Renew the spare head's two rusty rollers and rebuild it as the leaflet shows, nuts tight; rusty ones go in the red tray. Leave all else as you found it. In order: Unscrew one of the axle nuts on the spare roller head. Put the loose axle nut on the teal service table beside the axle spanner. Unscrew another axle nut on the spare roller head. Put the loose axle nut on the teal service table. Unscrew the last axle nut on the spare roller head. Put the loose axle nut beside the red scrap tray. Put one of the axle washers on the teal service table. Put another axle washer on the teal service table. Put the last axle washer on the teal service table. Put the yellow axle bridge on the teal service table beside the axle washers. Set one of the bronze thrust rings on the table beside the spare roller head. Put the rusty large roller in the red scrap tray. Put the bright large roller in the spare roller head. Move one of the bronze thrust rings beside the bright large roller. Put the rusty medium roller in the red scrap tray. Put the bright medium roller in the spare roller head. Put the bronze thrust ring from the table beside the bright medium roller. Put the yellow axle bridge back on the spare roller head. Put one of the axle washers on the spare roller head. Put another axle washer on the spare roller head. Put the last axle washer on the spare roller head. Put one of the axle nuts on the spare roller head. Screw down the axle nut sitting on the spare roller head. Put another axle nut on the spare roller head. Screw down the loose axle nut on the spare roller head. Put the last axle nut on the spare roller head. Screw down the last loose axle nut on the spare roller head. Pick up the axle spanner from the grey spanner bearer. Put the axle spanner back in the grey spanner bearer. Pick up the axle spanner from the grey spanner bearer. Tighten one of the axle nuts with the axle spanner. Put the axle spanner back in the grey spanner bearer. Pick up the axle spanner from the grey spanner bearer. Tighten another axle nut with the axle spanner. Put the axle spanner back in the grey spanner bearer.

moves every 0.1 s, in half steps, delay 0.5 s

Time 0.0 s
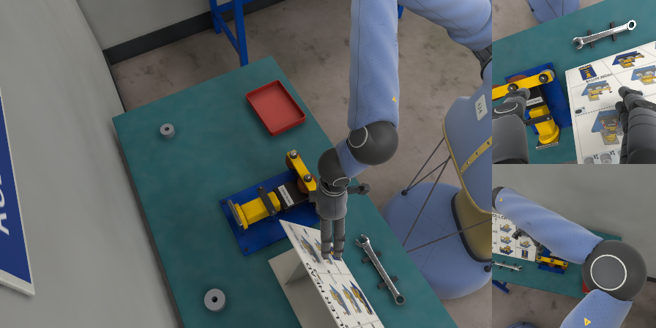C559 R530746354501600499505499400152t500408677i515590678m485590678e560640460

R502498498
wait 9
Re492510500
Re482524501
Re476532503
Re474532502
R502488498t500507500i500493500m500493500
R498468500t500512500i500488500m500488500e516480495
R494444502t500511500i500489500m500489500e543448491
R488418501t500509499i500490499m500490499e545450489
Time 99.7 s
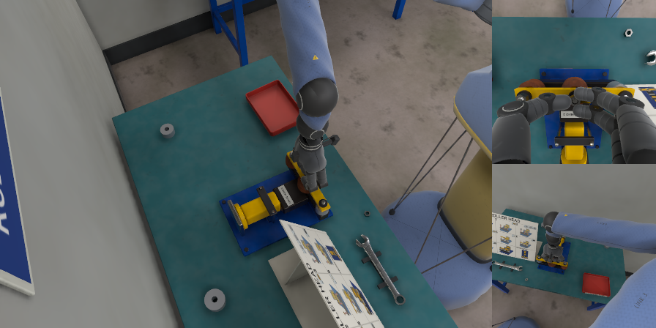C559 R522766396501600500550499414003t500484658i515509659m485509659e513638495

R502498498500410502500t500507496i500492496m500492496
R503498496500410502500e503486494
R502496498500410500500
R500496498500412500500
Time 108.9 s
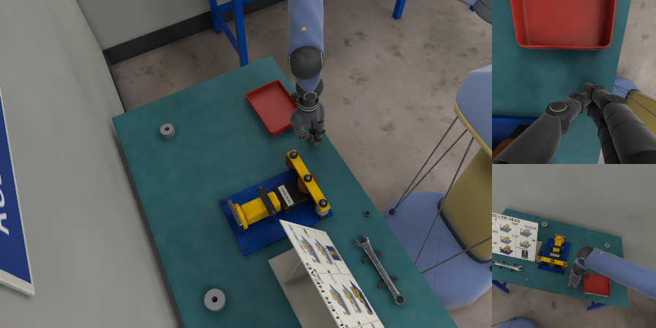C559 R525787443501600501591499541000t500522676i515525690m485525690e529656539

Rt500481502i500486451m500483452
Rt500487504i500481460m500482463
Rt500481513i500480467m500480468
Ri500498491m500498491
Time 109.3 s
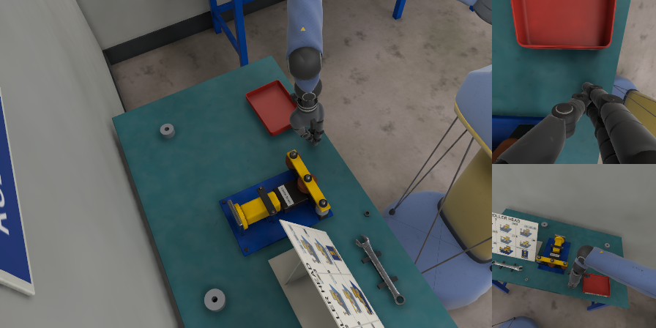C559 R525787443502600501591498541000t500522675i515526687m485526687e528656539

R502496498t500495502i500501498m500500497
R502484500t500499501
R502470500
R502464498t500501501i500499500m500499499
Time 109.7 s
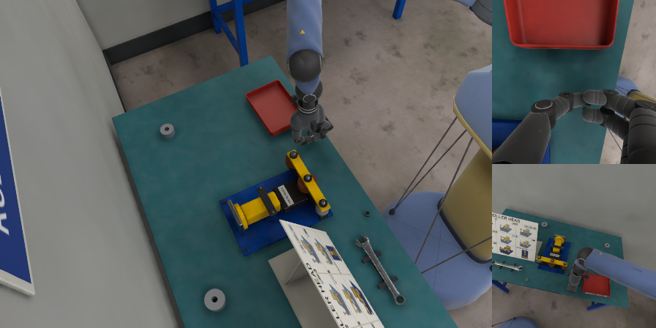C559 R525790443501600500591499540000t500506673i515515637m485515638e529657539

R503466496
R503478496
hold
hold
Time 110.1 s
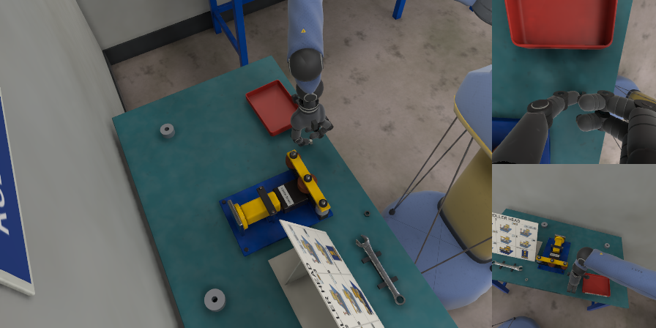C559 R525788443500600500591500540000t500499676i515515632m485515633e530656541

R502498500
hold
Rt500497501i500501504m500501504
Rt500477507i500510523m500509523
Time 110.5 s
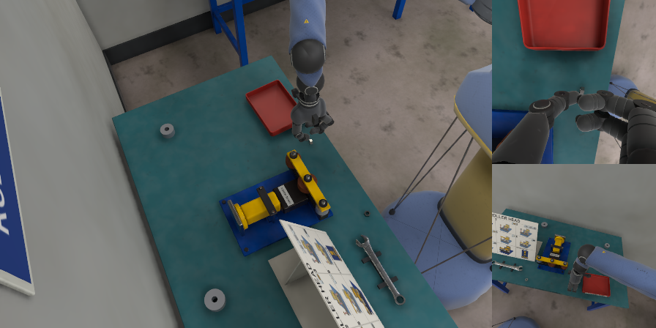C559 R525782443500600500591500541000t500500677i515514632m485515632e530654541

Rt500450510i500537544m500537544
Rt500424502i500565541m500565541
Rt500436496i500561523m500561523
Rt500453489
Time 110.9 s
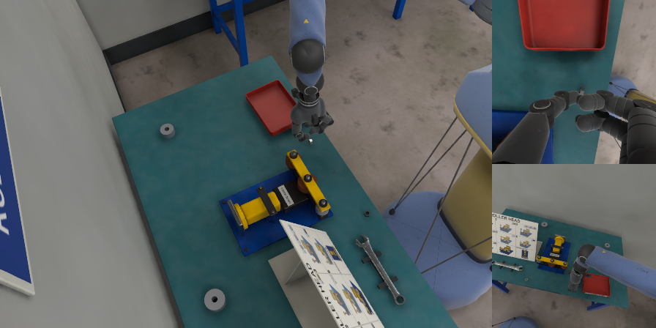C559 R525782443500600500591500540000t500500677i515514632m485515632e530654541

Rt500478492i500517498m500517498
Ri500509498m500509498
hold
Rt500507500i500493500m500493500
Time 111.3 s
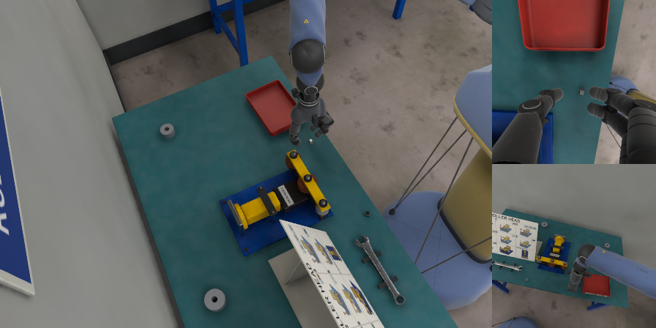C559 R525782443500600500591500540098t500441686i515561679m485561679e530654541

Rt500514500i500488500m500488500
Ri500489500m500488500
Rt500510499i500490499m500490499
Rt500506500i500490500m500489500
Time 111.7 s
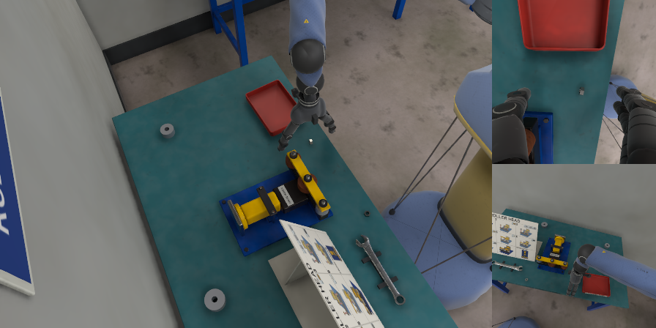C559 R525782443500600500591500540152t500409677i515589678m485589678e530654541

Rt500505500i500489500m500489500
Rt500505500i500489500m500488500
Rt500507500i500489500m500489500
Rt500508500i500489500m500489500
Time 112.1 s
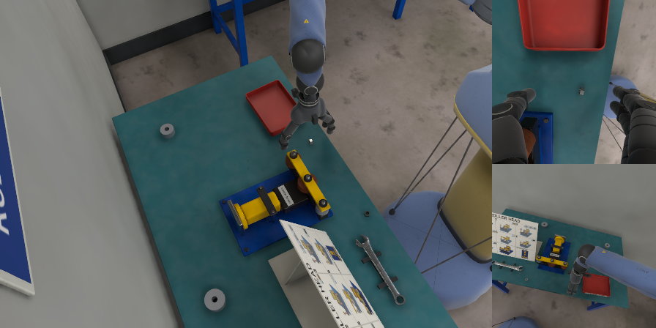C559 R525782443500600500591499540133t500422677i515578679m485577678e530654541

Rt500508500i500489500m500488500
Rt500508500i500489500m500488500
Rt500508500i500488498m500488496
Rt500509500i500488493m500488490
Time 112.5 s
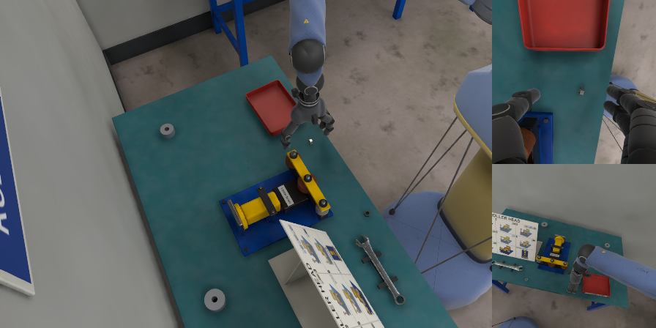C559 R525782443500600500591499540113t500429677i515565678m485564678e530654541

Rt500509500i500488487m500488484
Rt500509500i500488484m500489486
Rt500511493i500489488m500489491
Rt500512489i500490494m500491497
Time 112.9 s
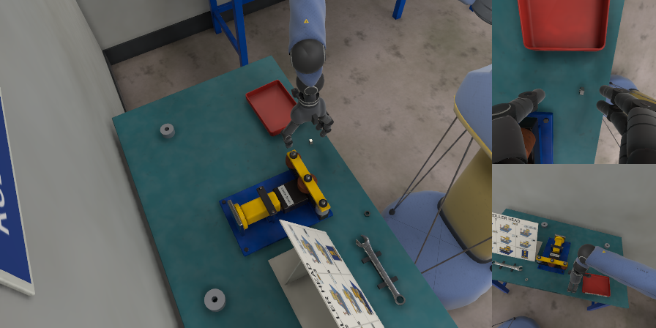C559 R525782443500600500591499540090t500438677i515552678m485550678e530654541

Rt500512485i500497498m500497499
Rt500512488i500496500m500497500
Rt500510492
Rt500508497
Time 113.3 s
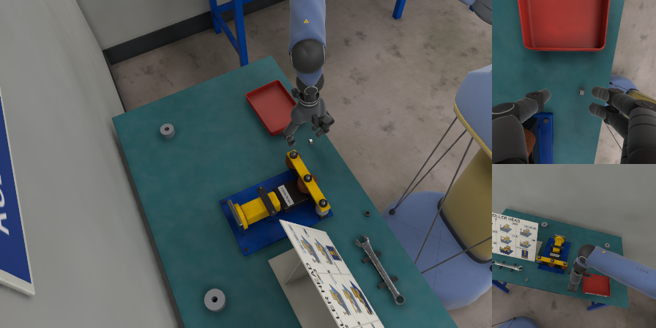C559 R525782443500600500591499540063t500449677i515535664m485534662e530654541

Rt500501502i500499500
Rt500496503i500497499m500497499
Rt500499500i500499500m500499500
Rt500504498
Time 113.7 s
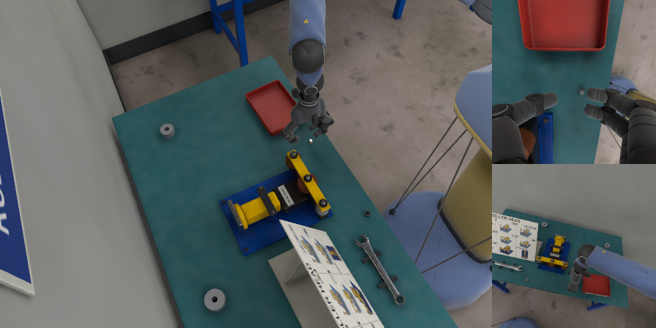C559 R525782443500600500591499540041t500465661i515529660m485528660e530654541

Rm500501500
hold
hold
R522496504500510500500t500496500i500504500m500504500
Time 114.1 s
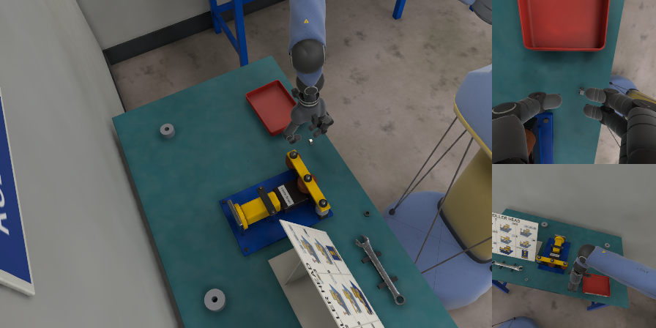C559 R525782443500600500591499540037t500467661i515526660m485526660e530654541

R539500509500520500500e511504516
R537516511500518502500i500504500e509510516
R523530506500510500500
R514522502
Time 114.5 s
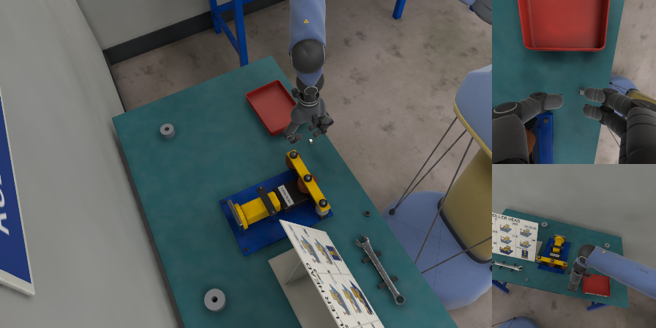C559 R525782443500600500591499540032t500472659i515526660m485526660e530654541

hold
R504498499
hold
hold
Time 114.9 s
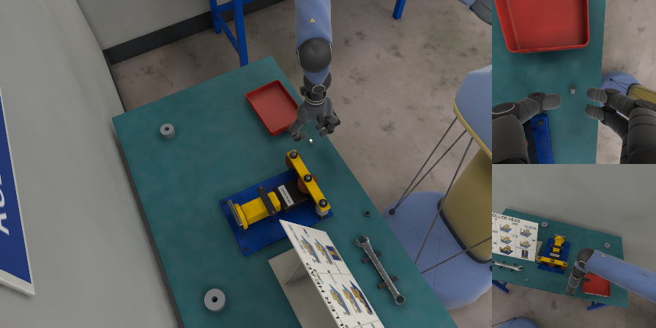C559 R531785445500600500595500530040t500468659i515530660m485530660e531656543

R502506498
R502514498
R502518498
R502516498500500502500
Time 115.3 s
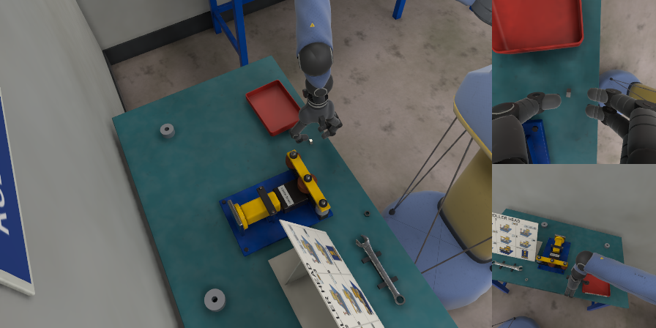C559 R532787445501600500596499529040t500468659i515530660m485530660e531657543

R508508501
R516500503
R520498503
R520498503
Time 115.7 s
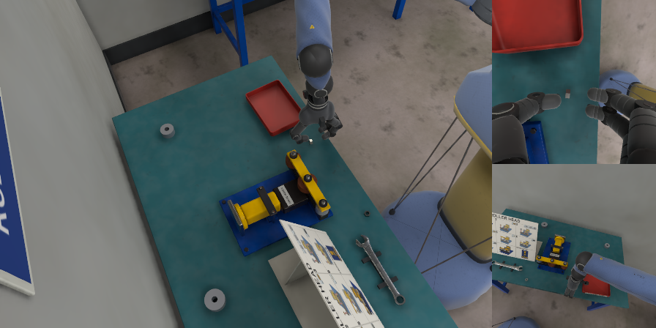C559 R532790445501600500596499529040t500468659i515530660m485530660e530659542

R518496503
R514494502
R504480501
R492464497e509482508
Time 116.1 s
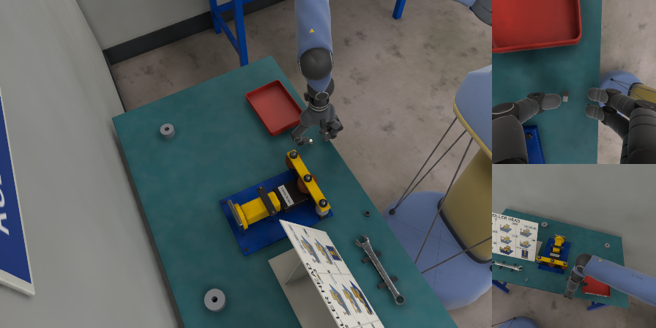C559 R534792446500600500596500529040t500468659i515530660m485530660e531660543

R489458494e508474510
R489462492
R495476495
hold
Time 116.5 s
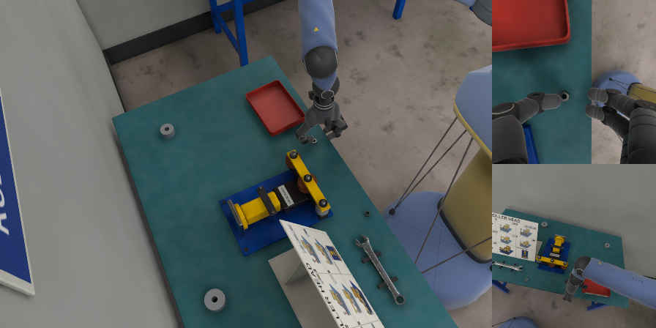C559 R537791447500600500596500529040t500468659i515530660m485530660e532660544

hold
hold
R499478496t500508500i500495500m500495500
R495454491
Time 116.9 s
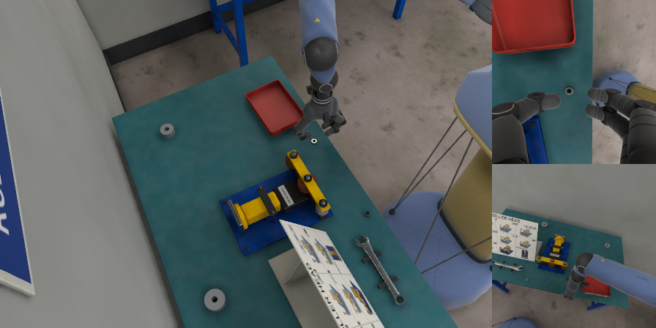C559 R534783446500600500596500529040t500468659i515530660m485530660e532655544

R493430484500504500500i500495500m500495500
R489416482502512500500i500495500m500495500e507456497
R486422475502542500500t500499499i500498499m500499499e500456486
R481438470500572500500t500499500i500498500m500498500e497468481
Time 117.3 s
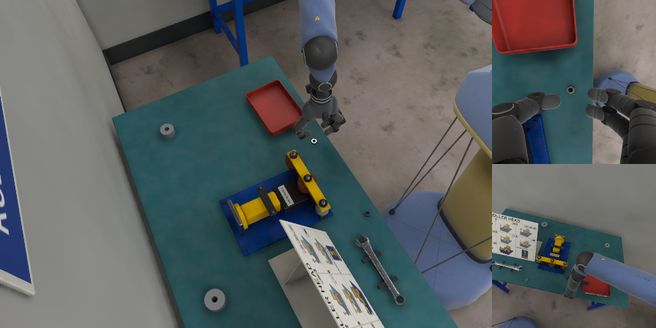C559 R533781446500600500596500529038t500469659i515530660m485530660e533654544

R479460470500586498500t500500499i500498499m500498499e493480483
R481476472500590498500t500504498i500496499m500495499e489490480
R486486473500590500500t500501499i500499500m500499500e489496482
R486488475500590500500t500504499i500497499m500497499e490498486
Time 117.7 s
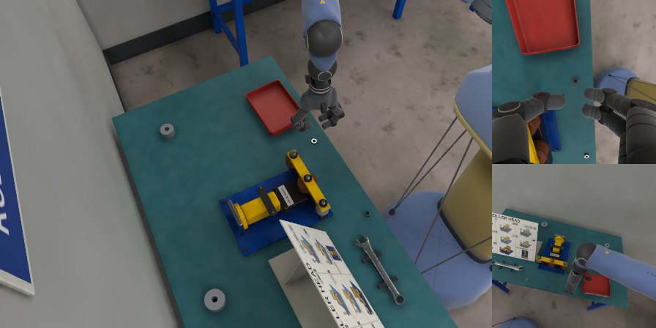C559 R531765442499600500599501514026t500475659i515524660m485524660e533645543

R486492475500590500500t500499501i500501501m500502501e489502484
R488494476500590500500e489504484
R488498476500590500500i500502501e490492478
R486498475500590500500e492474476
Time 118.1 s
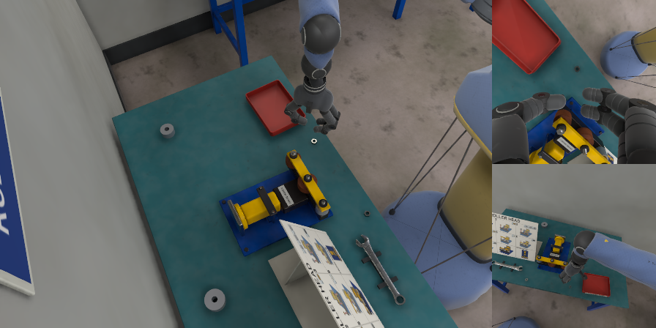C559 R526759436500600500586500449022t500477657i515521659m485521659e531641538

R486496475500588500500e493480481
R486496477500590500500e493498484
R486496477500590502500e490508486
R486496475500590502500e488510486
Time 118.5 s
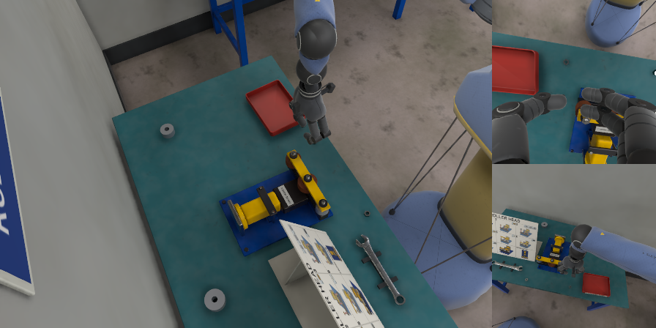C559 R523758431500600500533500406023t500476658i515522660m485522660e528639532

R485500471500590500500e487510483
R481504468500584500500e485510479
R480504464500554500500
R482506466500522502500
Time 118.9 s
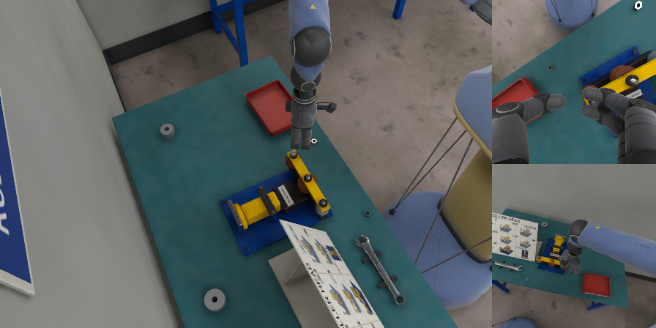C559 R519758425500600500465500406024t500476658i515522660m485522660e525637526

R489504480500506502500
R499500494
hold
hold
